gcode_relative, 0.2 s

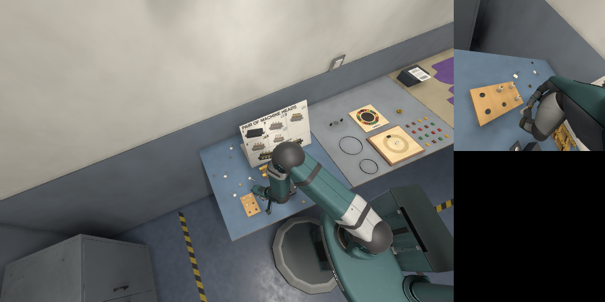R 346 -286 69, 0 0 -100, 68 -74 0, 0, tips 18 35 106, 19 55 108, 7 45 63. Base. Camera 409 46 1205, 6 -50 -87, -98 12 -13

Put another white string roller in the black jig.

G91 G1 X-43.6 Y-16.3 Z0.3 A0.0 B-0.1 C-6.8 S0.0
